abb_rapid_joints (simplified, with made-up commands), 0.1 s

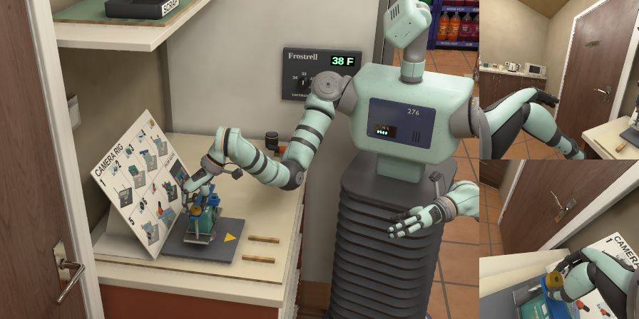R joints 52 9 30 90 17 -123 56, 580 -393 160, 0 0 -100, 75 -66 0, 13, tips 8 22 105, 17 57 105, 5 38 60. L joints 12 31 -16 135 45 -56 85, 434 88 183, 26 -86 -45, -95 -16 -25, 81, tips 13 10 103, 18 -89 104, 3 -89 105. Torso joints 280. Base. Camera 1554 294 952, -76 -43 -48, -49 87 -1
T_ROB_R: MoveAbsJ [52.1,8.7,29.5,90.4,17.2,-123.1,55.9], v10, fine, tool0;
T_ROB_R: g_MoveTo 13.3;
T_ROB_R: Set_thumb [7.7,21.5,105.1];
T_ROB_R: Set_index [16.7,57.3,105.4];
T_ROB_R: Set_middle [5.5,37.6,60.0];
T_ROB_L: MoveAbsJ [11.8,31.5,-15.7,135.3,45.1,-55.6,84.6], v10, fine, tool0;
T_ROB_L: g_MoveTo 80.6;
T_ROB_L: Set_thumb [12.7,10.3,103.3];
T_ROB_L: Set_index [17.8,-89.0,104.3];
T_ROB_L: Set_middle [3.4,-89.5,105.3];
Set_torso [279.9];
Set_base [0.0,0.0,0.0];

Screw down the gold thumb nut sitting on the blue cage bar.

T_ROB_R: MoveAbsJ [52.1,8.7,29.5,90.4,17.1,-123.1,55.9], v10, fine, tool0;
T_ROB_R: g_MoveTo 0.0;
T_ROB_R: Set_thumb [16.7,30.5,103.1];
T_ROB_R: Set_index [12.9,49.6,103.4];
T_ROB_R: Set_middle [5.5,37.6,59.3];
Set_base [0.2,0.0,0.0];
